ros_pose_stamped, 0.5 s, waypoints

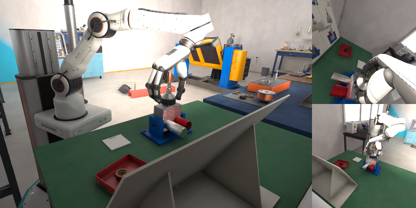R 622 43 160, 1 -1 -100, -57 -82 0, 66, tips 21 22 177, 33 109 178, 9 110 178, -14 57 90, -31 56 82. Camera 927 -580 381, -47 81 -34, 86 51 3
pose: {position: {x: 0.6215, y: 0.0430, z: 0.1599}, orientation: {x: 0.954, y: -0.300, z: 0.004, w: 0.002}}
gripper: {position: 0.0664}
thumb: {thumb_x: 0.0214, thumb_y: 0.0221, thumb_z: 0.1767}
index: {index_x: 0.0334, index_y: 0.1095, index_z: 0.1781}
middle: {middle_x: 0.0088, middle_y: 0.1101, middle_z: 0.1778}
ring: {ring_x: -0.0140, ring_y: 0.0573, ring_z: 0.0903}
little: {little_x: -0.0307, little_y: 0.0561, little_z: 0.0819}

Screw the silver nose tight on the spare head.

pose: {position: {x: 0.6214, y: 0.0430, z: 0.1601}, orientation: {x: 0.994, y: -0.112, z: 0.003, w: 0.002}}
gripper: {position: 0.0666}
thumb: {thumb_x: 0.0212, thumb_y: 0.0226, thumb_z: 0.1767}
index: {index_x: 0.0334, index_y: 0.1097, index_z: 0.1781}
middle: {middle_x: 0.0087, middle_y: 0.1102, middle_z: 0.1778}
ring: {ring_x: -0.0140, ring_y: 0.0575, ring_z: 0.0931}
little: {little_x: -0.0299, little_y: 0.0553, little_z: 0.0842}
